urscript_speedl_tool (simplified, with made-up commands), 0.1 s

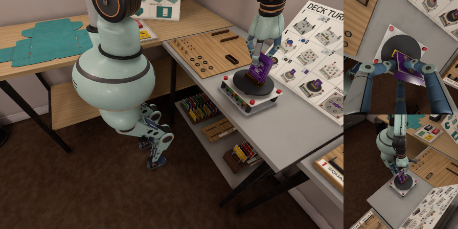R 302 310 510, 21 98 4, 43 -5 -90, 19, tips 0 -20 144, 14 8 145, -14 7 146. Base. Camera 1278, 1 77 64, 100 -2 0

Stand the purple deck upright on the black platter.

speedl(in_tool([-0.031, -0.009, 0.003, -0.09, -0.01, -0.03]), a=5)
rq_move(228)
set_thumb([0.000, -0.010, 0.010])
set_index([0.000, 0.000, 0.000])
set_middle([0.000, 0.000, 0.000])
set_base([0.000, 0.000, 0.00])
